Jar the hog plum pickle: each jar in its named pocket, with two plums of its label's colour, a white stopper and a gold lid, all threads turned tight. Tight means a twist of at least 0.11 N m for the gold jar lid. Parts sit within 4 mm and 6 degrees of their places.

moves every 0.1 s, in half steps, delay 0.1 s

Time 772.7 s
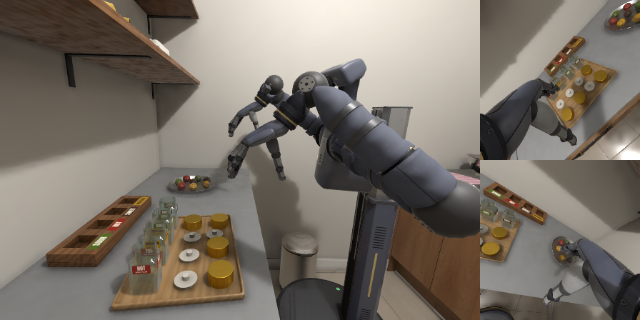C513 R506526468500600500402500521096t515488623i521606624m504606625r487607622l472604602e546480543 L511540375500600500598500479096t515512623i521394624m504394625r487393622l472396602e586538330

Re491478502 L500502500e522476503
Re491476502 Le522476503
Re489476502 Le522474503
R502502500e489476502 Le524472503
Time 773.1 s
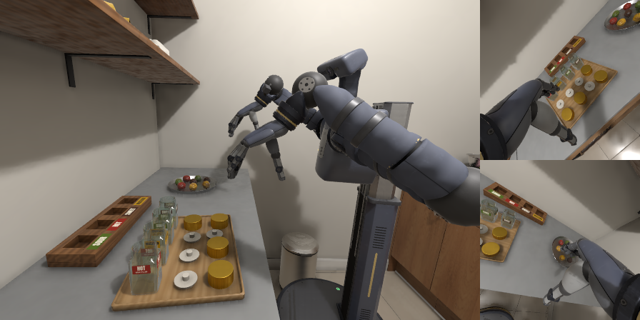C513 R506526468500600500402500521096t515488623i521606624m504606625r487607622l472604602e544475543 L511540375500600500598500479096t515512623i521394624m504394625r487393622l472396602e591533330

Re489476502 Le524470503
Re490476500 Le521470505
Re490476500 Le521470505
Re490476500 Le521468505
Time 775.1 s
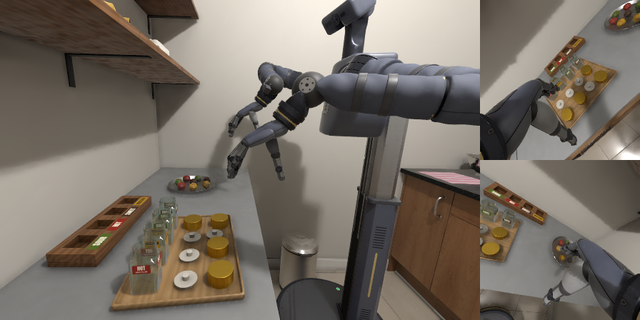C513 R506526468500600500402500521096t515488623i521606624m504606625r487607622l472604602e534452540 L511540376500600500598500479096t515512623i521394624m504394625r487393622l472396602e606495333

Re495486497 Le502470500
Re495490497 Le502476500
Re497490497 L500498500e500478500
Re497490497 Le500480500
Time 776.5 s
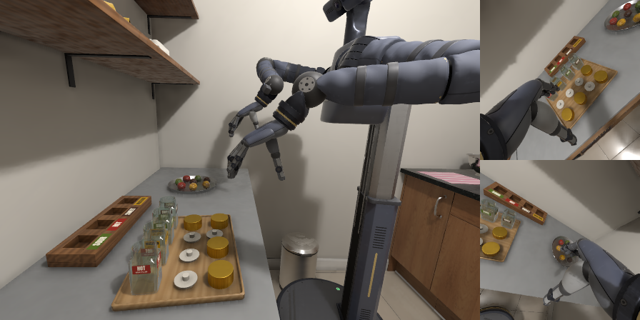C513 R506526468500600500402500521096t515488623i521606624m504606625r487607622l472604602e532448538 L511540375500600500598500479096t515512623i521394624m504394625r487393622l472396602e606486333

B489500522
R502498498 L504498499 B480499540
L510496494 B472499555
R512494492 B467498563
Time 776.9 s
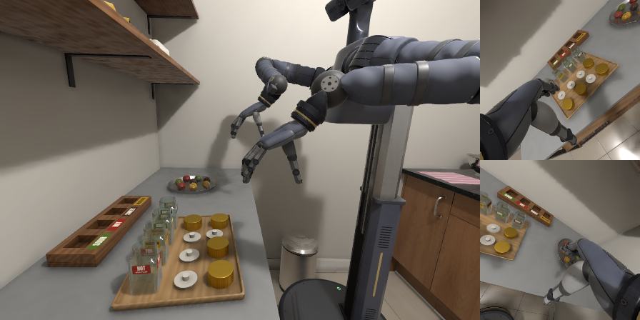C513 R513526456500600500401500511096t515488623i521606624m504606625r487607622l472604602e532448528 L527540364501600500599499489096t515512623i521394624m504394625r487393622l472396602e627486332

L511498496 B466498565
R502498500 B468498561
B472499551
R492502507 B479499538
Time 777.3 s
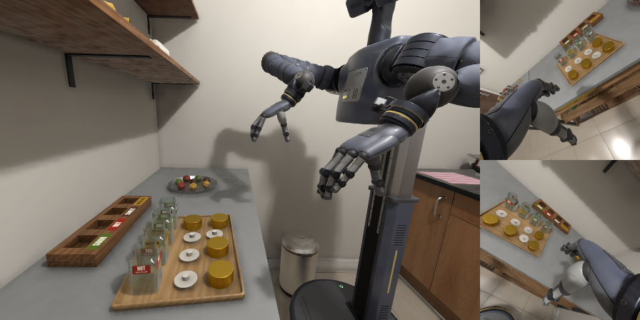C513 R531526434500600500400500492096t515488623i521606624m504606625r487607622l472604602e535448509 L563540347500600500600500508096t515512623i521394624m504394625r487393622l472396602e665486335

L491500504 B489500521
R493502503
R491502502 L489502502
hold
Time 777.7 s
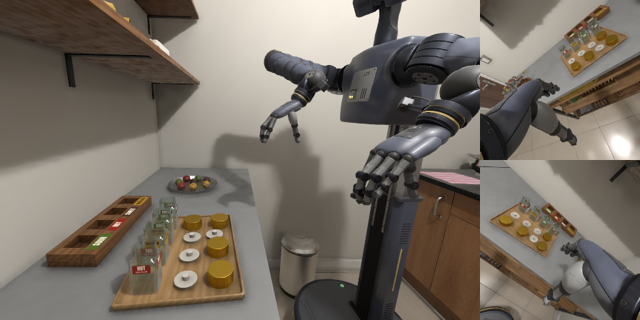C513 R535526431500600500401500489096t515488623i521606624m504606625r487607622l472604602e537448506 L569540345500600500599500511096t515512623i521394624m504394625r487393622l472396602e672486336

hold
hold
hold
hold
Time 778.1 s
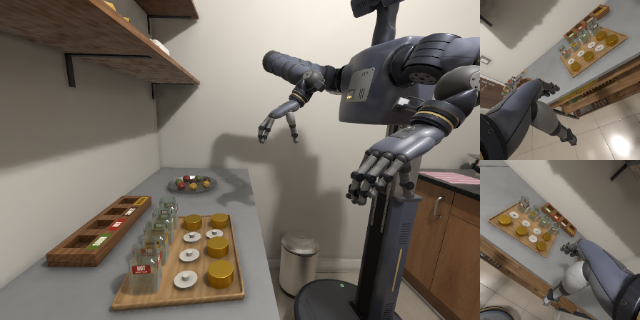C513 R535526432500600500401500489096t515488623i521606624m504606625r487607622l472604602e536448506 L569540346500600500599500511096t515512623i521394624m504394625r487393622l472396602e672486336

L498500500
hold
hold
B503500500
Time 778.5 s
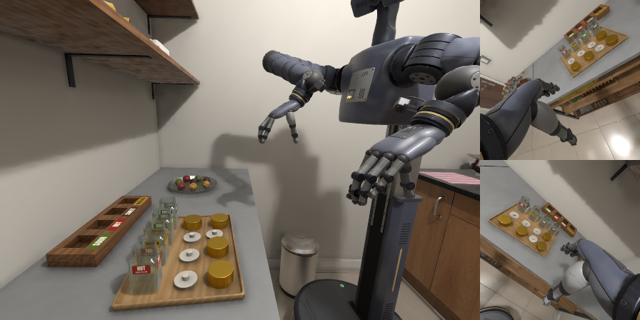C513 R534526432500600500401500489096t515488623i521606624m504606625r487607622l472604602e536448506 L568540345500600500599500511096t515512623i521394624m504394625r487393622l472396602e672486336

B513500500
B527500500
B541500500
B551500500
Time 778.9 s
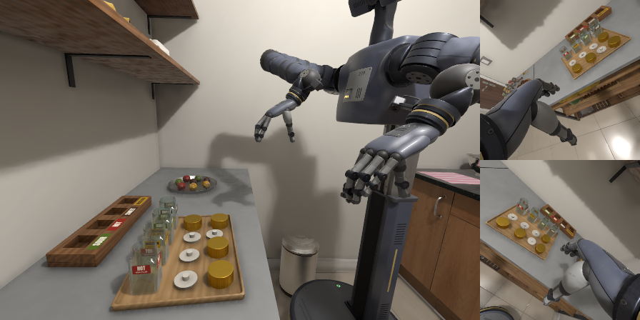C513 R526525430499600500401499488096t515488623i521606624m504606625r487607622l472604602e526448505 L560539344499600500599501511096t515512623i521394624m504394625r487393622l472396602e662486335

B558500499
B561500499
B560500500
B555500500
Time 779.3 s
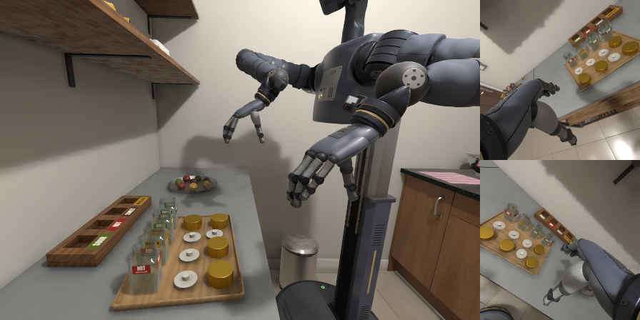C513 R498526427500600500401500489096t515488623i521606624m504606625r487607622l472604602e501448502 L532540341500600500599500511096t515512623i521394624m504394625r487393622l472396602e636486332

B547500500
B536500500
B523500500
hold
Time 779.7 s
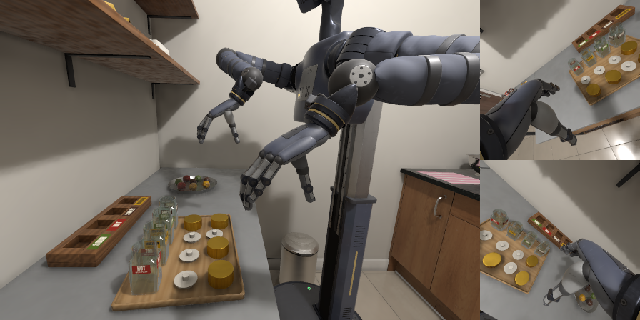C513 R481526425501600500401501489096t515488623i521606624m504606625r487607622l472604602e485448500 L515540339501600500599499511096t515512623i521394624m504394625r487393622l472396602e620486330

B501500494
B499500484
B500500471
R493502503 L491502502 B500500460
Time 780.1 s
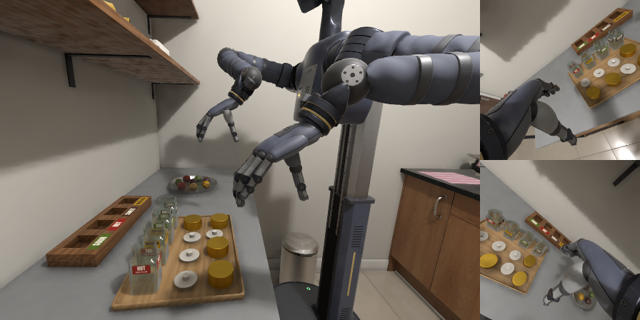C513 R482525430500600500400500493096t515488623i521606624m504606625r487607622l472604602e486448505 L513540342500600500600500507096t515512623i521394624m504394625r487393622l472396602e614486328

L489502504 B500500450
R495502505 B500500442
B500500435
B500500429
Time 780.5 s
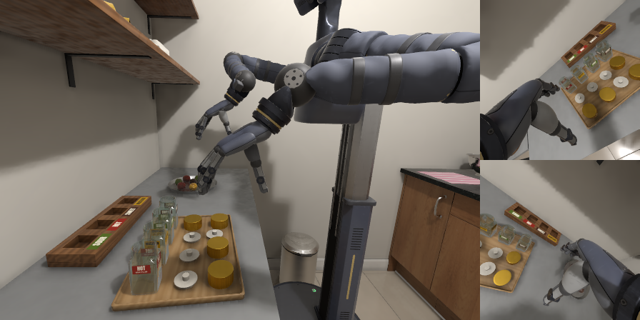C513 R478526449500600500400500510096t515488623i521606624m504606625r487607622l472604602e496448522 L493540357500600500599500490096t515512623i521394624m504394625r487393622l472396602e592486326

L502498502 B500500424
B500500422
B500500421
B500500422
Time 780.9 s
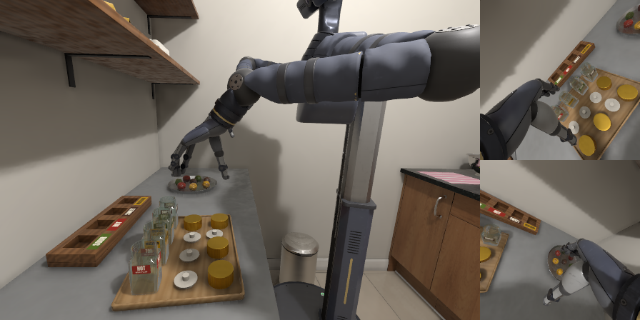C513 R479526474500600500405500533096t515488623i521606624m504606625r487607622l472604602e514448541 L473540382500600500594500467096t515512623i521394624m504394625r487393622l472396602e562486328

B500500424
B500500428
B500500434
B500500441
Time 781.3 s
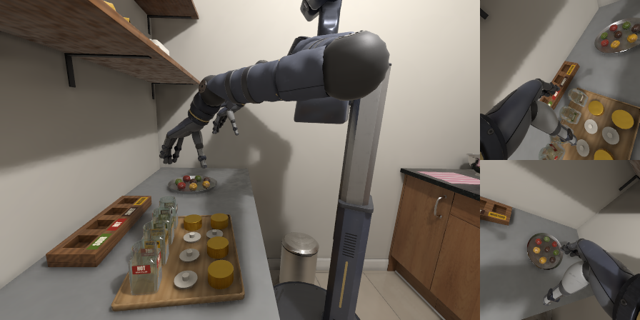C513 R486526498500600500415500552096t515488623i521606624m504606625r487607622l472604602e534448555 L460540409500600500585500448096t515512623i521394624m504394625r487393622l472396602e535486337

B500500450
L500500498 B500500460
R500498498 B500500470
L501500496 B500500481
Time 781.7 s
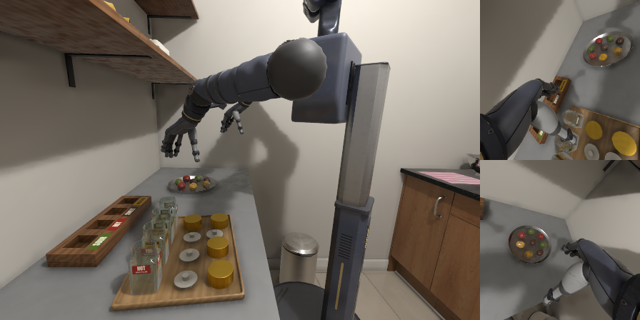C513 R492526510500600500422500563096t515488623i521606624m504606625r487607622l472604602e547448561 L455540426500600500578500437096t515512623i521394624m504394625r487393622l472396602e520486345

L501500496
R499500496
hold
hold
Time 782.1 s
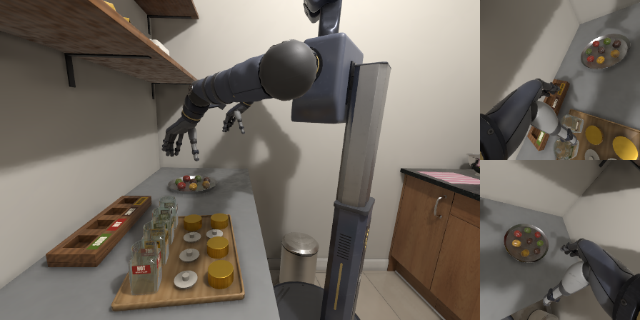C513 R493526511500600500423500564096t515488623i521606624m504606625r487607622l472604602e548448561 L455540427500600500577500436096t515512623i521394624m504394625r487393622l472396602e519486346

hold
hold
hold
Lr500502500
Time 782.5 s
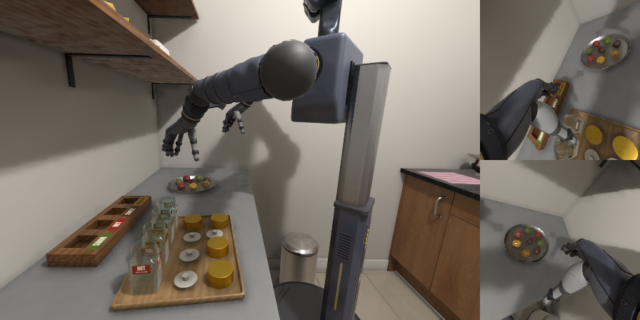C513 R493526511500600500423500564096t515488623i521606624m504606625r487607622l472604602e548448561 L455540427500600500577500436096t515512623i521394624m504394625r487393622l472396602e519486346

Li501500500m501500500r500520501l501508504
Li502500500r501552487l503537506
Lm502500500r502563458l507561486
Li502500500r502544447l507556457
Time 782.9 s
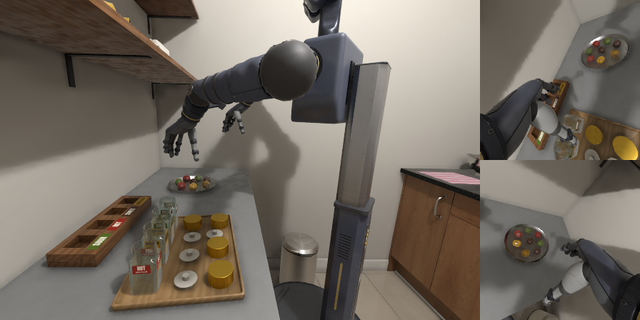C513 R493526511500600500423500564096t515488623i521606624m504606625r487607622l472604602e548448561 L455540427500600500577500436096t515512623i523395624m505394625r488444609l474433608e519486346

Lr502516459l505528452
Lr501502485l501504470
Lr500500498l500499493
L499502496500498500500t500496501i500507501m500504500r500500497l500500498
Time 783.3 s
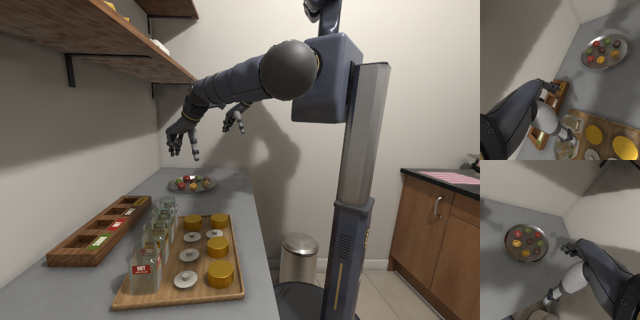C513 R493526511500600500423500564096t515488623i521606624m504606625r487607622l472604602e548448561 L455540427500600500577500436096t515512623i524395624m506394625r490460570l479461561e519486346

L493512476500484500500t500488501i500515501m500512500e524530503
L485522454500468500500t500489501i500514501m500512500e547564510
L481530438500448500500t500487500i500510500m500512500e562596524
L479536436500434500500t500495500m500505500e556598535
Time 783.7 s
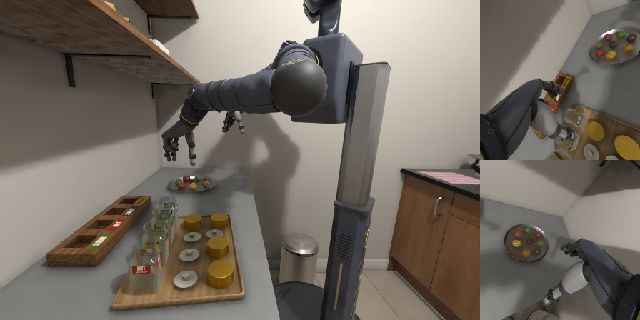C513 R493526511500600500423500564096t515488623i521606624m504606625r487607622l472604602e548448561 L452544418500600500589500455077t515500624i524410626m506406625r490460566l479461560e528498348

L479542438500428500500t500494500m500505500
L479544438498426500500t500496500m500502500l500500499
L479546438498426500500t500491500i500503500m500504500r500499498l500499498
L480548442500426502500t500498500i500501500m500501500r500499500l500500499
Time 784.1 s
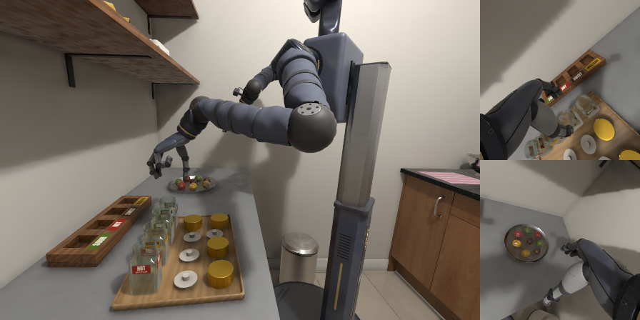C513 R493526511500600500423500564096t515488623i521606624m504606625r487607622l472604602e548448561 L448552406501600500600499501068t515494624i524412626m506411625r490460566l478461560e534510354

L482554449498428502500t500501500m500501500l501500500
L485556456498436500500i500499500r500500501e489548541
L490550471498460500500i500499500
L495540485
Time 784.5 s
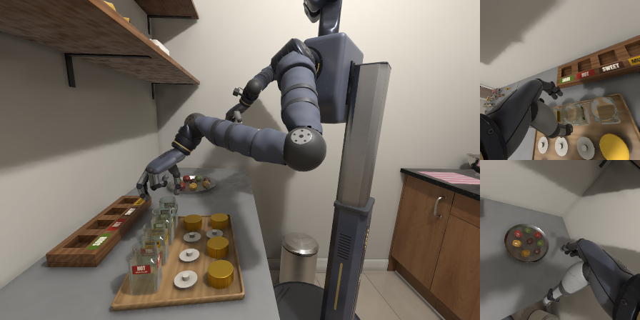C513 R493526511500600500423500564096t515488623i521606624m504606625r487607622l472604602e548448561 L444565396500600500587500550066t515493624i524413626m506412625r490459566l479461559e534524364

L497522493
L500508498
hold
hold
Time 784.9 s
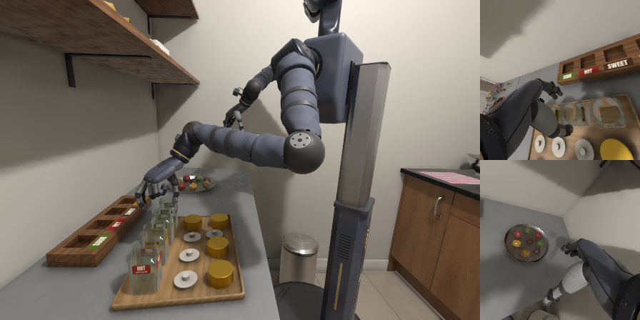C513 R493526511500600500423500564096t515488623i521606624m504606625r487607622l472604602e548448561 L444568395500600500586500550066t515494624i524413626m506412625r490459566l479461559e534524364

L500506498
L500510498
L500508498
L500502500
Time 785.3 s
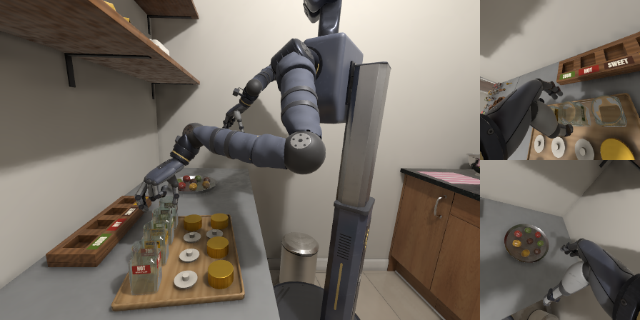C513 R493526511500600500423500564096t515488623i521606624m504606625r487607622l472604602e548448561 L444570395500600500586500550066t515494624i524413626m506412625r490459566l479461559e535524365

hold
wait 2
L500518500t500495500i500504500m500504500
L502534500502500500500m500505500
L502532500t500495500i500504500m500505500
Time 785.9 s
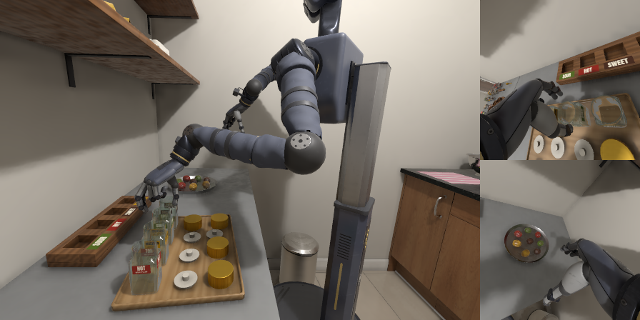C513 R493526511500600500423500564096t515488623i521606624m504606625r487607622l472604602e548448561 L444571395500600500586500550065t515493624i524413626m506412625r490459566l479461559e535525365

L500520500t500495500i500504500m500505500
Li500505500m500505500
Lt500496500i500505500m500505500
Lt500496500i500505500m500505500
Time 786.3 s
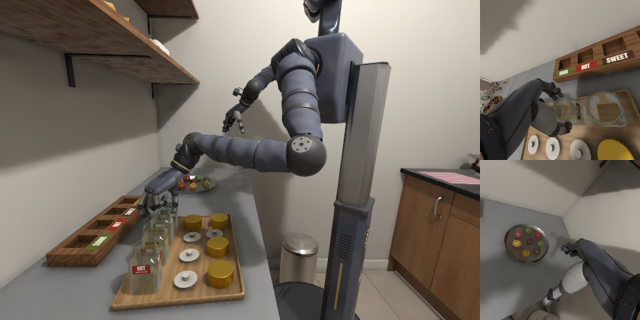C513 R493526511500600500423500564096t515488623i521606624m504606625r487607622l472604602e548448561 L444576395500600500586500550052t515487624i524420626m506420625r490459566l479461559e536526366

Lt500501500i500505500m500505500
Lt499500500i500501500m500501500
Lt500488498i499505499m500505498r500500499l500500499
L502496500t502474495i499509498m500509497r500500497l500500498
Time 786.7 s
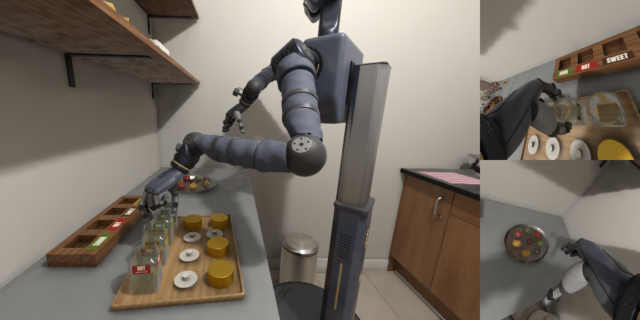C513 R493526511500600500423500564096t515488623i521606624m504606625r487607622l472604602e548448561 L444576395500600501586500550049t515487624i524423626m506423625r490459566l479461559e536526366

L502476500t503466492i499514497m500514496l500500497
L500452500t503469492i499515497r500500497e491486486
L500426500t503468492i498517497m500517496r500500497l501499497e484478480
L500408500500502500500r500500497e480476479
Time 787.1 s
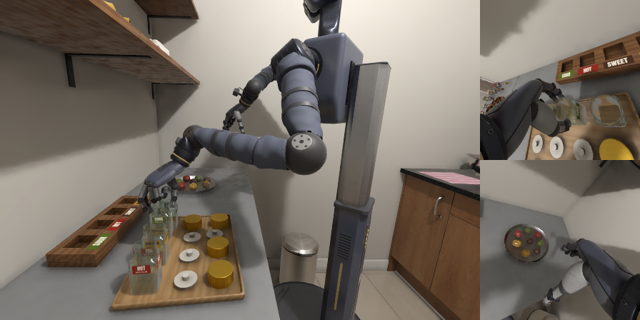C513 R493526511500600500423500564096t515488623i521606624m504606625r487607622l472604602e548448561 L444567395500600500586500550046t515484624i524423625m506423625r490460562l479461556e534524364

L500398502500504500500r500500497l501499498e476476480
L494398499498504500500r500500497l500500498e467476483
L463424492498504500500e447476489
L426458484500506500500i499516497r500499497l500500498
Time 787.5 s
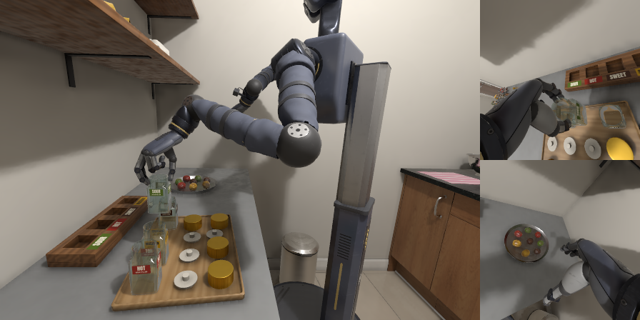C513 R493526511500600500423500564096t515488623i521606624m504606625r487607622l472604602e548448561 L441547394500600500588500548046t515484624i524424625m506423625r490460559l479460553e527518360

L404490479498506502500
L398510478492504507500
L400524478490504510500r499499499l500499499
L404532479489504512500e446486511
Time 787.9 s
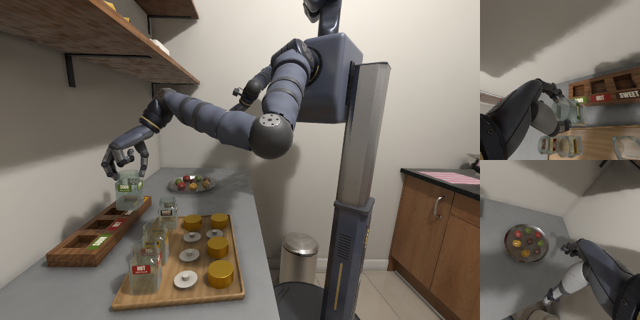C513 R493526511500600500423500564096t515488623i521606624m504606625r487607622l472604602e548448561 L419548389497600496589505544045t515484624i524424625m506423626r490459557l479460552e513515362

L410540480487504512500e450488516
L414544481487504514500m499516495r500499499l500499499e454496523
L426550484489504512500
L441552487492502510500
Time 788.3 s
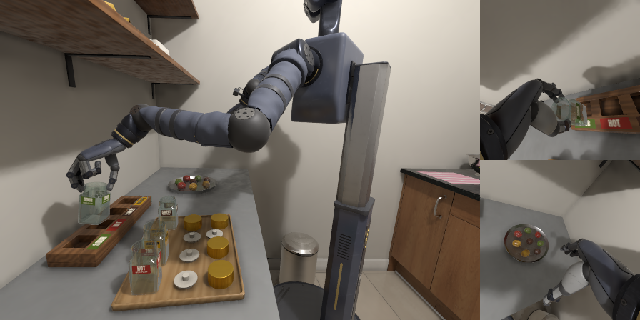C513 R493526511500600500423500564096t515488623i521606624m504606625r487607622l472604602e548448561 L401556385489599487590515541045t515484624i524424625m506423625r490458556l478458551e502513366

L462548494494502507500
L482540498
L496524501
hold
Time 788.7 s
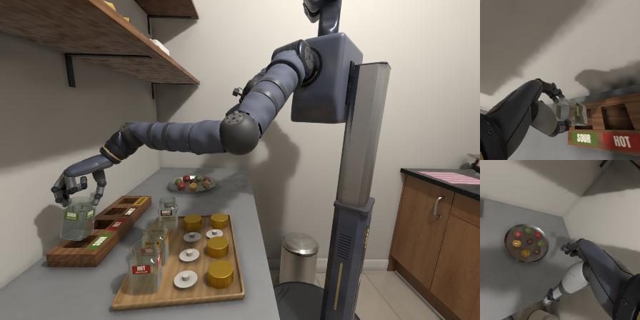C513 R493526511500600500423500564096t515488623i521606624m504606625r487607622l472604602e548448561 L395564383486598485590519540045t515484624i524424625m506423625r490457556l478458551e500516370

hold
L500500500
L500502500
L502512502500498502500
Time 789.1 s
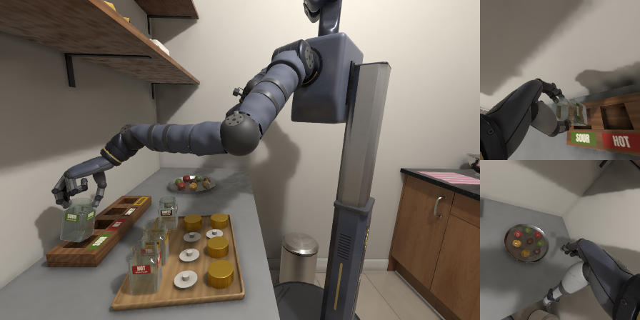C513 R493526511500600500423500564096t515488623i521606624m504606625r487607622l472604602e548448561 L395565383486598485590519540045t515484624i524424625m506423625r490457556l478458551e500516370

L505520505500496502500
L507514506502496500500
L507506508
L508502508
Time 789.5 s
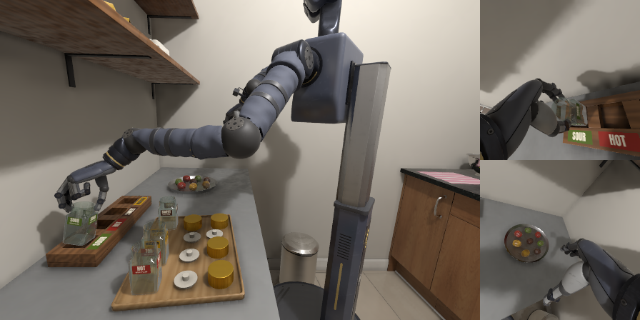C513 R493526511500600500423500564096t515488623i521606624m504606625r487607622l472604602e548448561 L396568385485598486589519542045t515484624i524424625m506423625r490457556l478458551e500518372

L507502506500500498500
L500506498505500495500
L492512492510500490500
L487520485516500485500
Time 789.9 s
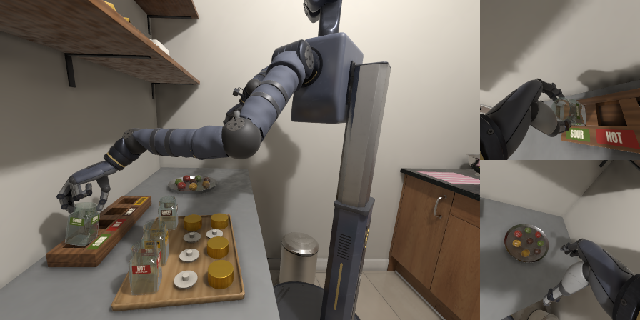C513 R493526511500600500423500564096t515488623i521606624m504606625r487607622l472604602e548448561 L396569384489599489589515543045t515484624i524424625m506423625r490457556l478458551e500518372

L483522482518500483500
L483522482516500485500
L486520487510500490500
L493510492505500495500
